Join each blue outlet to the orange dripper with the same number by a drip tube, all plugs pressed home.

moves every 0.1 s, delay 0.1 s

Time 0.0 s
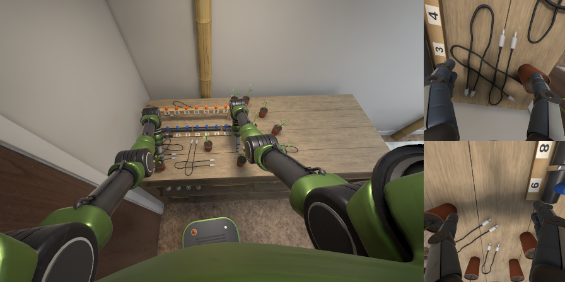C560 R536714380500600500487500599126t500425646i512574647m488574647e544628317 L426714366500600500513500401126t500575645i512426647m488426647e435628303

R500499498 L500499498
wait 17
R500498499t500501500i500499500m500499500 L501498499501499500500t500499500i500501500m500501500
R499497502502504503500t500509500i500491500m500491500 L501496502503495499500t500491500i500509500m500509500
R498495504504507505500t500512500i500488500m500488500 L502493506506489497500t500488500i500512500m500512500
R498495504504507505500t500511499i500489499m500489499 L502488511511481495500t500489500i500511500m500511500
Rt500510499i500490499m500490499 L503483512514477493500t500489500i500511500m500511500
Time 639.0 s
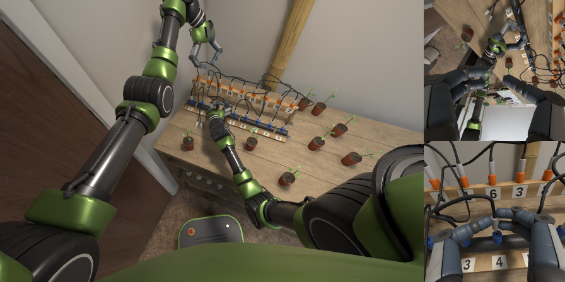C560 R517661405543521588590497457005t500489628i512510630m488512630e544653270 L496601397514591460586509551027t500523629i512478631m488479630e459576329

R500504495
R499503496503500499500
R500504498
R499505499
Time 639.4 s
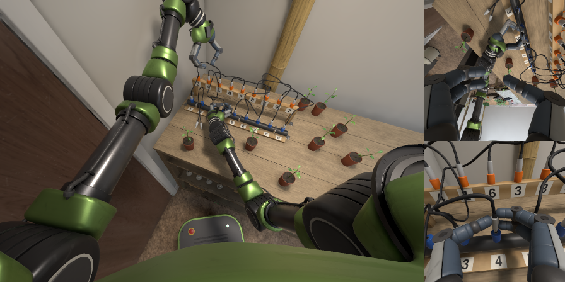C560 R517662404543517589590498456005t500489628i512510630m488512630e545653268 L496601397514591460586509551027t500523629i512478631m488479630e459576329

R499506499
R499505499
R500504499
hold
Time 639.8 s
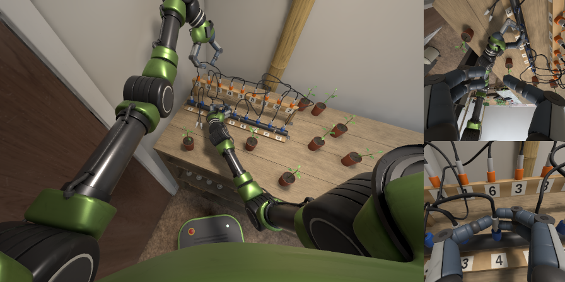C560 R517664405543516589590498457005t500489628i512510630m488512630e545653268 L496601397514591460586509551027t500523629i512478631m488479630e459576329

hold
hold
hold
R502503500
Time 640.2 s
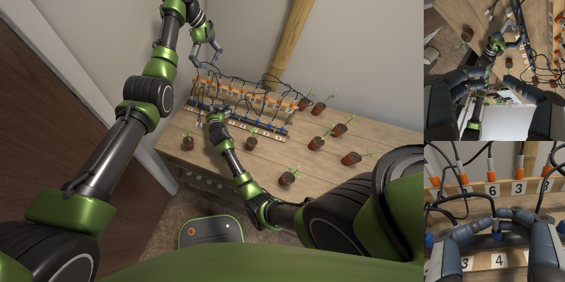C560 R517664405543516589590498457005t500489628i512510630m488512630e545653269 L496601397514591460586509551027t500523629i512478631m488479630e459576330

R502505499
R501506499
R501506499
hold
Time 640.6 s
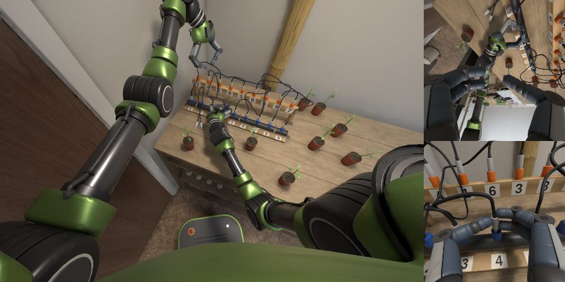C559 R517664405543516589590498457005t500489628i512510630m488512630e545653269 L496601397514591460586509551027t500523629i512478631m488479630e459576330

R501506499499500500500
hold
hold
hold
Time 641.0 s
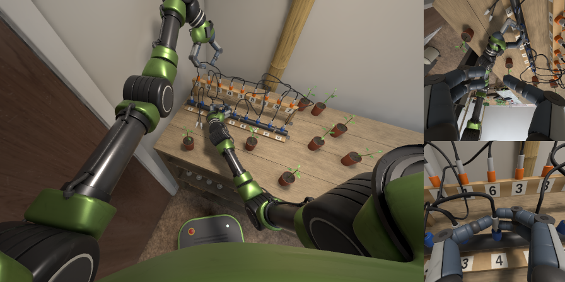C559 R517664405543516589590498457005t500489628i512510630m488512630e545653269 L496601397514591460586509551027t500523629i512478631m488479630e459576330

R501501499
R501498499
R501496500
R502496501
hold
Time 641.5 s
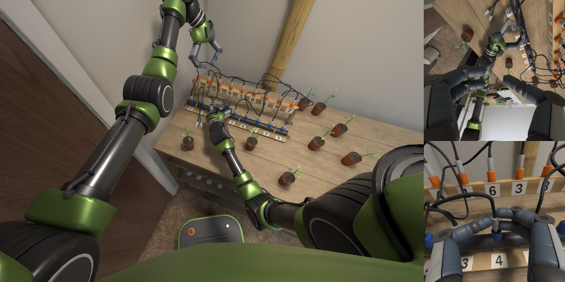C560 R517663405543517589590498457005t500489628i512510630m488512630e545653269 L496601397514591460586509551027t500523629i512478631m488479630e459576329

R501497499
hold
hold
hold
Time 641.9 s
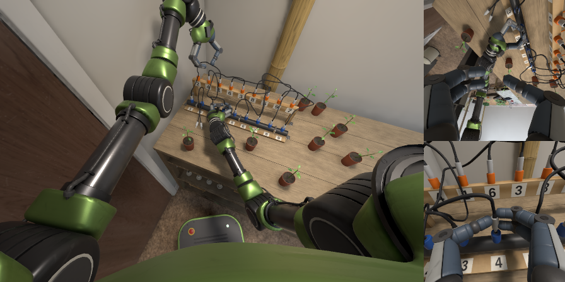C560 R518663405543517589590498457005t500489628i512510630m488512630e545653269 L496601397514591460586509551027t500523629i512478631m488479630e459576329

R500499500501500499500
R500500499
R500501499501500499500
R500503499
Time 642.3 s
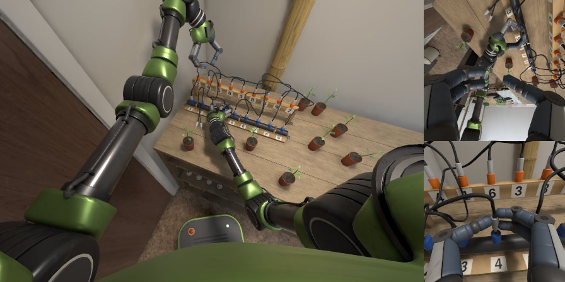C560 R518663405543516589590497457005t500489628i512510630m488512630e545653269 L496601397514591460586509551027t500523629i512478631m488479630e459576329

R500504499
R500504499
hold
hold
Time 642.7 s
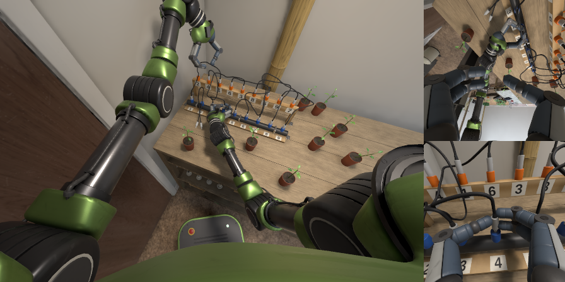C560 R518664405543515589590497457005t500489628i512510630m488512630e545653269 L496601397514591460586509551027t500523629i512478631m488479630e459576329

hold
R499503500
R499505500
R499506500
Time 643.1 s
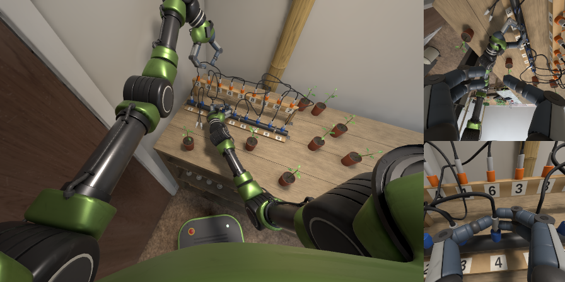C560 R518664405543515589590497457005t500489628i512510630m488512630e545653269 L496601397514591460586509551027t500523629i512478631m488479630e459576329

R500506499499500500500
hold
hold
hold
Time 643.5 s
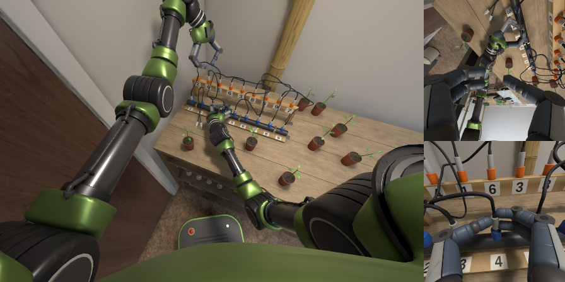C559 R517665406543515589590497457005t500489628i512510630m488512630e544653269 L496601397514591460586509551027t500523629i512478631m488479630e459576330

R500504499t500511493i500491495m500490495
R500505499t500512493m500489495
R500510499t500512492
R500514500499500500500i500490495
R500516501
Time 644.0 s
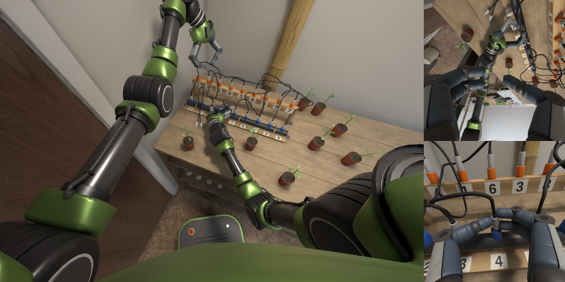C559 R517666406543515589590497457005t500490627i512510630m488512630e544653270 L496601397514591460586509551027t500523629i512478631m488479630e459576330

R501517501498500500500
R500514500
R500514498
hold
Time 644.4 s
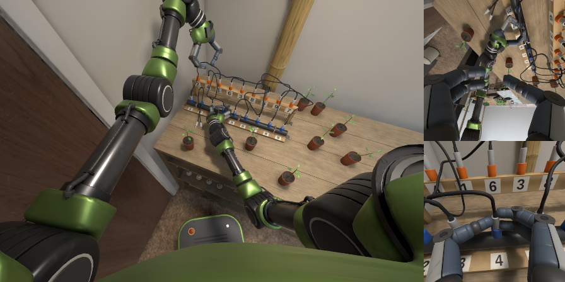C559 R517667407543515589590496457004t500490627i512511630m488513630e544653272 L496601398514591460586509551027t500523629i512478631m488479630e459576331

R501514499
hold
R501514499
hold
hold
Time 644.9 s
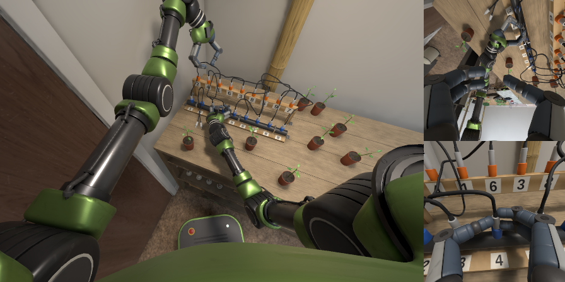C559 R517667407543515589590496457004t500491627i512511630m488514630e544653272 L496601398514591460586509551027t500523629i512478631m488479630e459576331

R502509499
R502504498500500501500
R502500498
R502496498
R502496498
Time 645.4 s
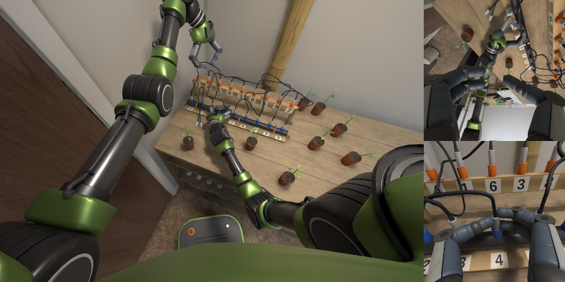C559 R517667406543516589590496457004t500491627i512511630m488513631e544653270 L496601398514591460586509551027t500523629i512478631m488479630e459575330

hold
hold
hold
R500497499501500500500
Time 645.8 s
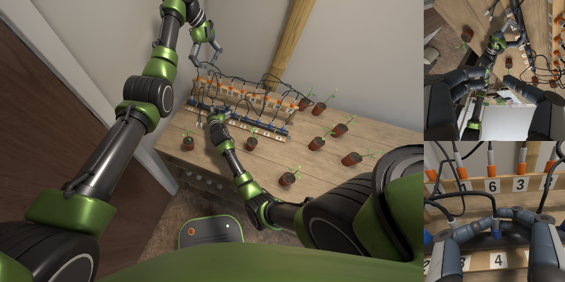C560 R518666405543516589590497457004t500491627i512511630m488513631e545653268 L496601397514591460586509551027t500523629i512478631m488479630e459576329

hold
hold
hold
Rt500506496i500493496m500492496
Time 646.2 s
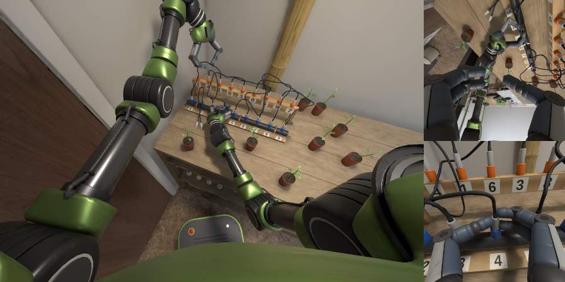C560 R518666405543515589590497457004t500490627i512511630m488512631e545653268 L496601397514591460586509551027t500523629i512478631m488479630e459576329

Rt500498500i500501498m500500498
Rt500492503i500506500m500505500
Rt500491502i500507500m500506500
Rt500492502i500506501m500506501
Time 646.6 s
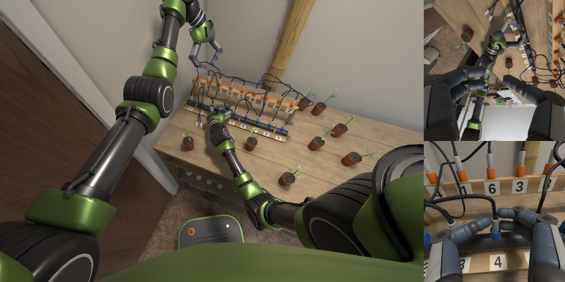C560 R518665405543515589590497457012t500485628i512514630m488515630e545653268 L496601397514591460586509551027t500523629i512478631m488479630e459576329

Rt500497501m500503501
Ri500501500m500501500
hold
Rm500499500
R499499496
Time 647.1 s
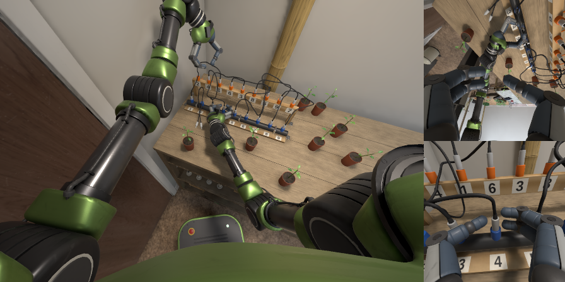C560 R518666405543515589590497457021t500480630i512518631m488519631e545653269 L496601397514591460586509551027t500523629i512478631m488479630e459576329

R495496487
R489492475
R480487459
R475482447
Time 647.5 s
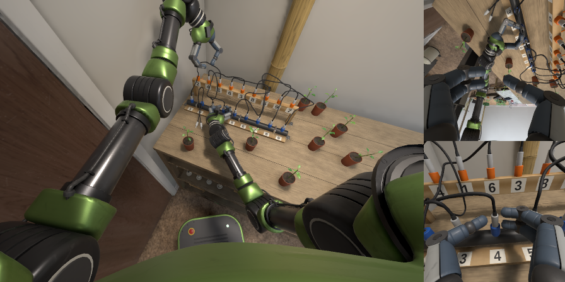C560 R516665402543516589590497457020t500481630i512518631m488518631e545654266 L496601397514591460586509551027t500523629i512478631m488479630e459576329

R479481447498503502500 L497500498503502499500
R489480457496506504500 L495501498506504498500
R505481477490511508500 L489505497513507496500
R518484495485514512500 L483509494519510494500
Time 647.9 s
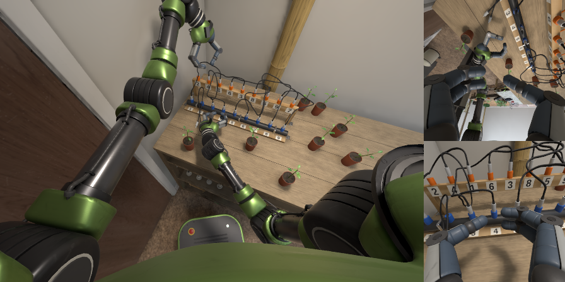C560 R509659385545518588589498455020t500481630i512518631m488518631e549655257 L496601397514592462587507549027t500523629i512478631m488479630e459578329

R524485508479514515500 L477512488526513494500
R522486513476511516500 L473514480531514494500
R515483515474507516500 L471515470534513496500
R507480516474502516500 L469516462536511497500
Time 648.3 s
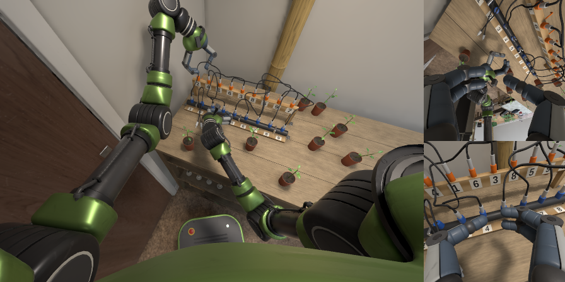C560 R516654385552545573581500442020t500481630i512518631m488518631e545654263 L489605394517598488593488536027t500523629i512478631m488479630e454600323

R497476517474498515500 L469516457538507498500
R489475517474496513500 L469516455540504499500
R480474518474493511500 L472515457541501500500
R473475517473491509500 L476514461541500501500
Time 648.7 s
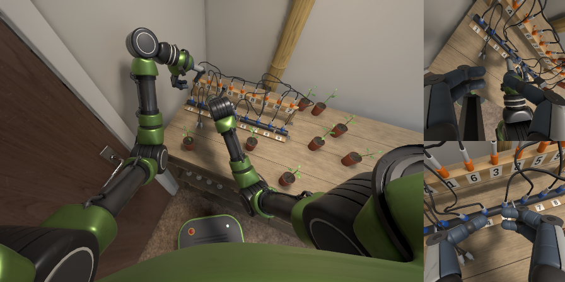C560 R517648391542573554581496442020t500481630i512518631m488518631e539649282 L478611382521593531595473517027t500523629i512478631m488479630e447628304

R466476515472488508500 L483514466541501504500
R461477511471485507500 L489514470540502507500
R459476506471481507500 L496514473539503510500
R460476501472478507500 L500513475537504511500
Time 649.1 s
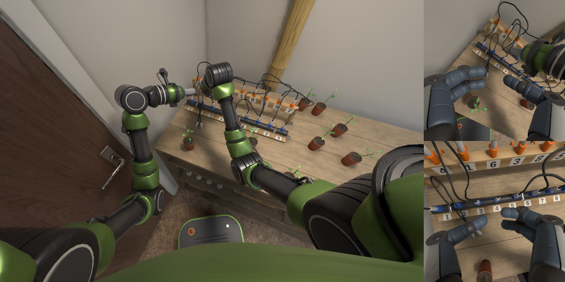C560 R505640396528591530589488456020t500481630i512518631m488518631e532636305 L471616371519566572596472501027t500523629i512478631m488479630e443648273

R465477496475477507500 L503513477532504512500
R472481494478478506500 L504512479527503512500
R478486493483481506500 L504511481522502511500
R484494493486484506500 L504509484518501509500
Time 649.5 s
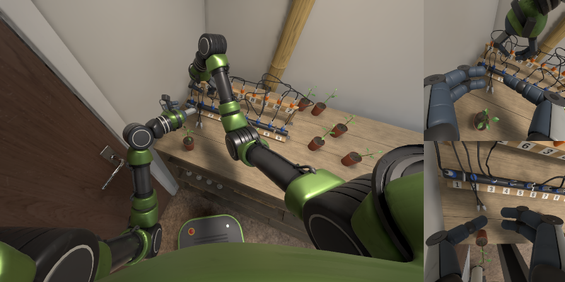C560 R492633396516599505598485486020t500481630i512518631m488518631e527619321 L471620363516535592598487488027t500523629i512478631m488479630e443655245

R489510494490489505500 L503507487513501507500
R493528495493492503500 L502504491509501505500
R496550497496496502500 L501502495
R498565498
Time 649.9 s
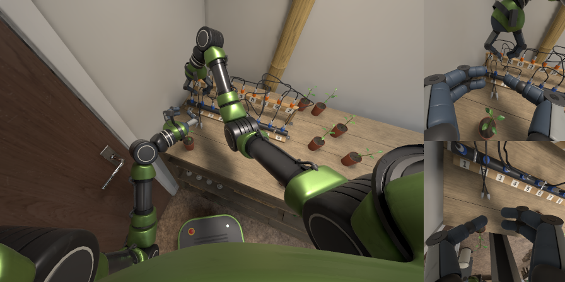C560 R487635394510599493599490504020t500481630i512518631m488518631e526614325 L472622359514519597599499486027t500523629i512478631m488479630e443655232

R500570499
R501566499
R501558499
R500549499
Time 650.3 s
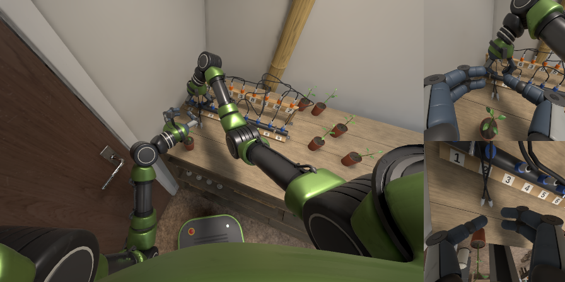C560 R486658393509599491599491506020t500481630i512518631m488518631e527621320 L472623359514518597599500485027t500523629i512478631m488479630e443655231

R500538499
R500530499
R501518499
hold
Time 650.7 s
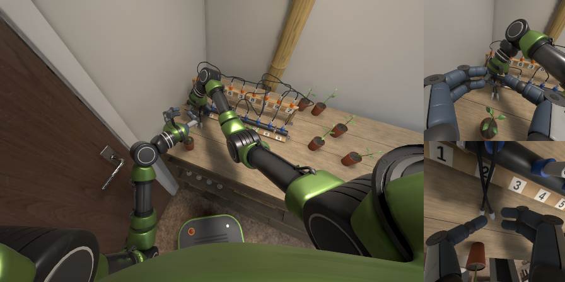C560 R486673393509599491599491506020t500481630i512518631m488518631e528623318 L472623359514518597599500485027t500523629i512478631m488479630e443655231

hold
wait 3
L501500499
L501500500
hold
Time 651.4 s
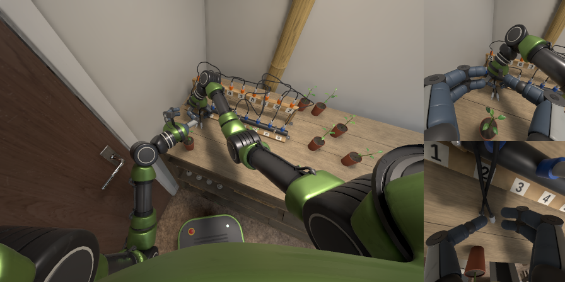C560 R486676393509599492599491506020t500481630i512518631m488518631e528624318 L472623359514518597599500485027t500523629i512478631m488479630e443655231

hold
L501499499
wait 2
R500505494501498500500
R499511489503497500500
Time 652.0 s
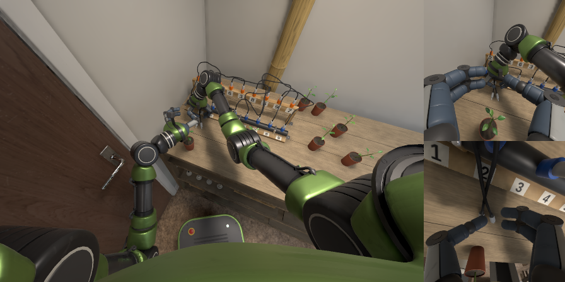C560 R486676393509599492599491506020t500481630i512518631m488518631e528624318 L472623359514518597599500485027t500523629i512478631m488479630e443655232

R499517484504495500500
R499519483504495500500
R500520486503496501500
R500519491
